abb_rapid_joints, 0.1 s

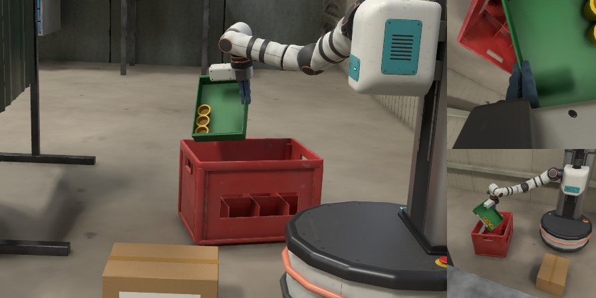R joints 27 57 62 33 -104 -106, 328 -607 436, -17 -21 -96, 97 -21 -13, 3. Torso joints 292. Camera 428 1570 816, -2 -97 -24, -100 1 4
MoveAbsJ [27.1,57.2,61.6,33.5,-103.6,-105.8], vmax, fine, tool0;
g_MoveTo 3.1;
Set_torso [292.2];

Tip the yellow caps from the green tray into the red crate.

MoveAbsJ [23.1,57.6,62.8,27.4,-101.3,-102.5], vmax, fine, tool0;
g_MoveTo 0.0;
